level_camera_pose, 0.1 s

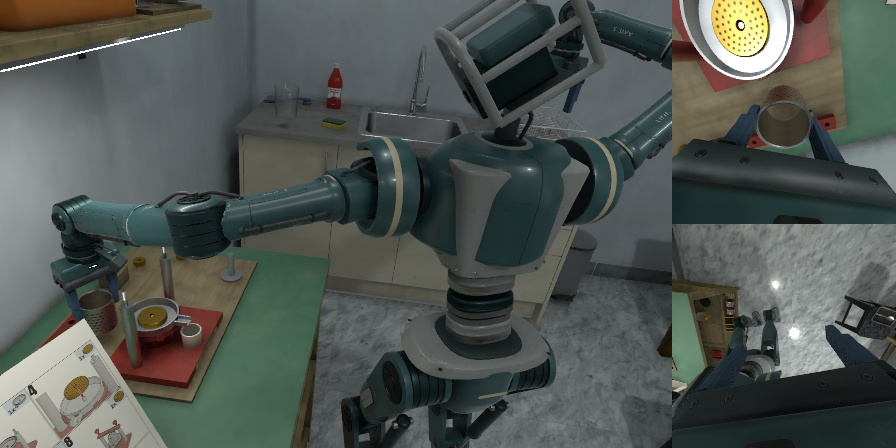R 543 242 1101, 0 100 0, 97 0 25, 110. L -440 628 717, 0 100 0, -59 0 -81, 66. Base. Camera 1533, 4 49 87, 100 -8 0
R636561525500600500597500525110 L390657429500600500441500419066 B500500500

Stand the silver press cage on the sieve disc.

L394645429499600500437500422057
